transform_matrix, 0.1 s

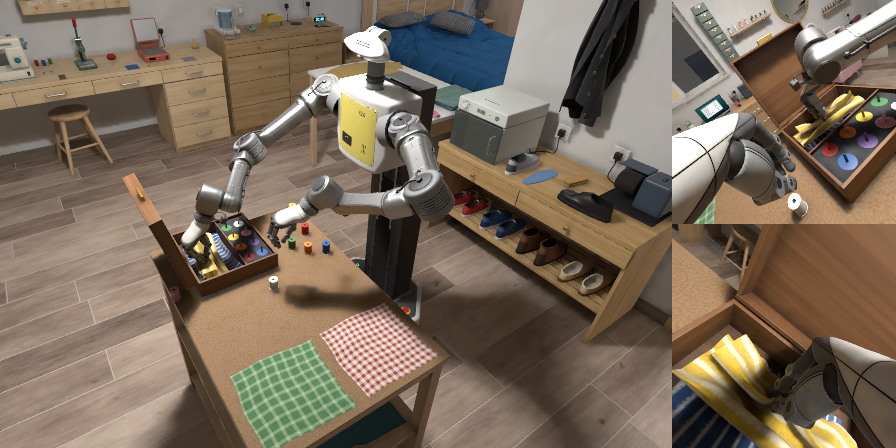R 750 -16 36, -21 -1 -98, 98 4 -21, 0, tips 17 42 134, 26 53 136, 3 51 135, -11 50 131. L 547 183 167, 14 -15 -98, -95 26 -17, 4, tips 17 -40 134, 24 -60 135, 7 -61 135, -11 -61 132. Base. Camera 1041 1199 1054, -46 -66 -59, -83 56 2
right matrix: -0.041 0.978 -0.206 0.750 0.999 0.041 -0.008 -0.016 0.000 -0.206 -0.978 0.036; gripper: 0.000; thumb: 0.017 0.042 0.134; index: 0.026 0.053 0.136; middle: 0.003 0.051 0.135; ring: -0.011 0.050 0.131
left matrix: -0.276 -0.951 0.137 0.547 -0.955 0.256 -0.147 0.183 0.105 -0.171 -0.980 0.167; gripper: 0.004; thumb: 0.017 -0.040 0.134; index: 0.024 -0.060 0.135; middle: 0.007 -0.061 0.135; ring: -0.011 -0.061 0.132
base: 0.000 0.000 0.000

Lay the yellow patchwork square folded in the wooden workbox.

right matrix: -0.045 0.978 -0.205 0.749 0.999 0.044 -0.010 -0.016 -0.001 -0.205 -0.979 0.033; thumb: 0.021 0.074 0.118; index: 0.020 0.035 0.126; middle: 0.005 0.042 0.130; ring: -0.011 0.052 0.131
left gripper: 0.005; ring: -0.012 -0.061 0.132
